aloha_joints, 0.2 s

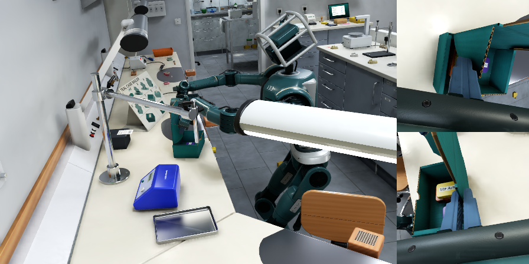R joints 84 41 -84 73 136 -58 -67, 579 -94 1025, 9 84 -53, 100 -10 1, 5. L joints 97 37 -92 97 88 -61 57, 548 73 1019, 36 -38 -85, -16 -93 35, 0. Torso joints 382. Base. Camera 300 1735 1715, 9 -92 -39, -99 -6 -8
[1.692, 0.652, -1.608, 1.697, 1.536, -1.063, 0.988, 0.00, 1.466, 0.707, -1.466, 1.282, 2.377, -1.020, -1.168, 0.04, 0.382, 0.000, 0.000, 0.000]

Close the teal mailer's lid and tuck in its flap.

[1.692, 0.647, -1.608, 1.695, 1.534, -1.062, 0.991, 0.00, 1.466, 0.709, -1.470, 1.289, 2.372, -1.004, -1.159, 0.00, 0.382, 0.000, 0.000, 0.000]
